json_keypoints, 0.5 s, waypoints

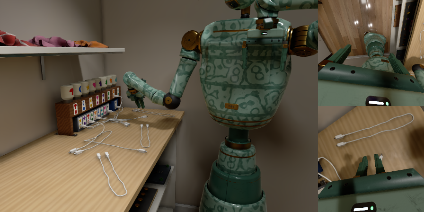R 27 -600 70, -50 -2 -87, -4 100 0, 21. L 295 141 358, 0 0 -100, 0 -100 0, 110. Base. Camera 1195 317 412, -81 -54 -22, -56 83 0
{"right": {"points": [86.1, -598.0, 174.6, 27.4, -620.5, 70.4, 25.9, -579.8, 70.4]}, "left": {"points": [295.1, 141.0, 478.2, 295.1, 76.1, 358.2, 294.8, 206.1, 358.2]}, "base": [0.0, 0.0, 0.000]}

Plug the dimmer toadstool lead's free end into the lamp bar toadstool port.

{"right": {"points": [90.2, -599.9, 143.5, 27.6, -593.7, 39.2, 44.5, -556.7, 39.3]}, "left": {"points": [294.6, 140.7, 478.6, 294.7, 75.7, 358.6, 294.5, 205.7, 358.6]}}
